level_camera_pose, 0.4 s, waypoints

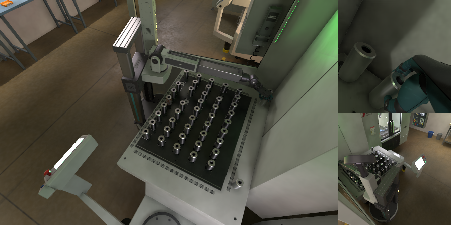R 815 1157 924, 23 97 -13, 85 -26 -47, 47, tips 16 24 121, 24 90 123, 6 82 122, -8 29 71, -16 30 62. Base. Camera 1216, 0 83 56, 100 0 0
R704789481523597487585474453047t500500500i500500500m500500500r500500500l500500500 B500500500

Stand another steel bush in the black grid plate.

R699789484513599493587486452030t502517495i498488501m500491499r500499494l500500497
